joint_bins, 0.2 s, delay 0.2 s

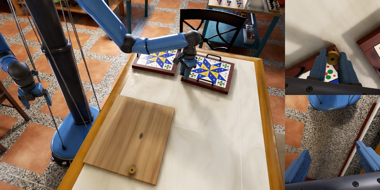R joints -32 -10 125 0 -115 32, 312 -68 1022, 0 0 -100, 0 100 0, 94. L joints 66 31 79 0 -110 38, 297 698 1066, 0 0 -100, -97 -24 0, 26. Torso joints 845. Base. Camera 1035 302 1793, -65 14 -74, 21 98 1

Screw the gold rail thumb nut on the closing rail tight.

128 128 128 128 128 128 255 128 128 128 128 128 50 47 128 128 128 128
